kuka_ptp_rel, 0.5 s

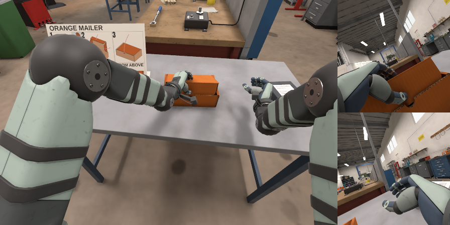R joints 132 -3 -10 106 2 64 80, 666 -242 127, 85 49 -21, 53 -79 30, 26, tips 13 20 104, 18 59 105, 4 58 105, -10 58 103. L joints 135 -9 17 96 0 41 18, 656 -12 105, 55 -46 -70, -80 -6 -60, 46, tips 12 -9 105, 18 -67 105, 3 -68 105, -10 -69 103. Torso joints 562. Base. Camera 133 9 495, 67 9 -73, 13 -99 0

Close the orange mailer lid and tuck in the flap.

R: PTP_REL {A1 0.08, A2 -0.01, A3 -0.01, A4 0.12, A5 0.00, A6 0.06, A7 0.02}
R: GRIP(26.4)
L: PTP_REL {A1 2.37, A2 3.29, A3 2.45, A4 -5.73, A5 0.87, A6 -25.94, A7 4.64}
L: GRIP(43.0)
L: SET_thumb({thumb_x 0.7, thumb_y 0.6, thumb_z 0.6})
L: SET_index({index_x 0.0, index_y 0.0, index_z -0.2})
L: SET_middle({middle_x 0.1, middle_y 1.2, middle_z -1.0})
L: SET_ring({ring_x 0.4, ring_y -1.0, ring_z -1.1})
